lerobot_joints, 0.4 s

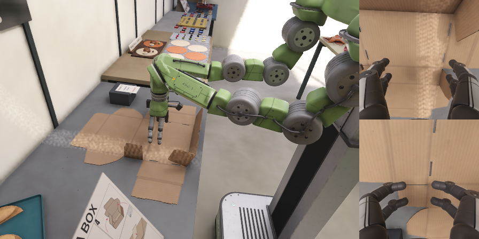R joints 2 17 58 19 41 -116 -52, 611 -205 39, 0 4 -100, 2 100 4, 46, tips 18 -31 131, 18 31 131, -18 31 131, -18 -30 131. L joints -20 21 56 26 48 -130 -26, 588 12 98, 0 -1 -100, 5 100 -1, 125, tips 18 70 147, 18 -70 146, -18 -70 147, -18 71 146. Torso joints 666. Base. Camera 471 764 697, 4 -81 -58, -99 -9 7
{"right_j1.pos": 1.8, "right_j2.pos": 17.1, "right_j3.pos": 58.5, "right_j4.pos": 18.7, "right_j5.pos": 40.7, "right_j6.pos": -115.5, "right_j7.pos": -52.0, "right_grip.pos": 37, "right_thumb_x.pos": 18.2, "right_thumb_y.pos": -31.0, "right_thumb_z.pos": 130.8, "right_index_x.pos": 18.4, "right_index_y.pos": 31.0, "right_index_z.pos": 130.9, "right_middle_x.pos": -18.4, "right_middle_y.pos": 30.6, "right_middle_z.pos": 130.5, "right_ring_x.pos": -18.4, "right_ring_y.pos": -30.5, "right_ring_z.pos": 130.6, "left_j1.pos": -19.9, "left_j2.pos": 21.0, "left_j3.pos": 56.2, "left_j4.pos": 26.5, "left_j5.pos": 47.7, "left_j6.pos": -130.3, "left_j7.pos": -25.8, "left_grip.pos": 99, "left_thumb_x.pos": 18.4, "left_thumb_y.pos": 70.2, "left_thumb_z.pos": 146.8, "left_index_x.pos": 18.4, "left_index_y.pos": -70.4, "left_index_z.pos": 146.4, "left_middle_x.pos": -18.4, "left_middle_y.pos": -70.4, "left_middle_z.pos": 146.6, "left_ring_x.pos": -18.4, "left_ring_y.pos": 70.5, "left_ring_z.pos": 146.5, "t1.pos": 666.3, "forward.pos": 0.0, "left.pos": 0.0, "turn_left.pos": 0.0}

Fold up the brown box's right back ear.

{"right_j1.pos": 3.2, "right_j2.pos": 20.8, "right_j3.pos": 54.6, "right_j4.pos": 18.0, "right_j5.pos": 39.9, "right_j6.pos": -113.7, "right_j7.pos": -53.9, "right_grip.pos": 37, "right_thumb_x.pos": 18.2, "right_thumb_y.pos": -30.9, "right_thumb_z.pos": 131.2, "right_index_x.pos": 18.4, "right_index_y.pos": 31.4, "right_index_z.pos": 130.8, "right_middle_x.pos": -18.4, "right_middle_y.pos": 31.1, "right_middle_z.pos": 130.9, "right_ring_x.pos": -18.4, "right_ring_y.pos": -31.1, "right_ring_z.pos": 130.7, "left_j1.pos": -20.3, "left_j2.pos": 20.3, "left_j3.pos": 54.3, "left_j4.pos": 27.6, "left_j5.pos": 45.9, "left_j6.pos": -127.7, "left_j7.pos": -27.1, "left_grip.pos": 99, "left_thumb_x.pos": 18.4, "left_thumb_y.pos": 70.6, "left_thumb_z.pos": 146.7, "left_index_x.pos": 18.4, "left_index_y.pos": -70.3, "left_index_z.pos": 146.5, "left_middle_x.pos": -18.4, "left_middle_y.pos": -70.3, "left_middle_z.pos": 146.6, "left_ring_x.pos": -18.4, "left_ring_y.pos": 70.4, "left_ring_z.pos": 146.6, "t1.pos": 666.3, "forward.pos": 0.0, "left.pos": 0.0, "turn_left.pos": 0.0}
